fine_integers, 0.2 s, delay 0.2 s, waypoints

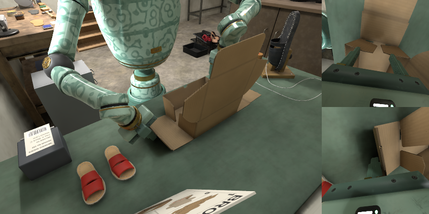R 482 -239 24, -2 49 -87, -3 87 49, 0. L 460 101 101, -4 0 -100, 100 2 -4, 85. Base. Camera 873 -436 502, -66 41 -63, 55 83 -5
48152,-23899,2450,511,-30310,-7869,0,45972,10073,10149,-21841,-22207,426,8510,0,0,0

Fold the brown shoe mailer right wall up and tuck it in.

48255,-22266,6563,504,-30244,-8109,2400,45961,10274,9237,-21843,-22093,548,8610,1,13,8
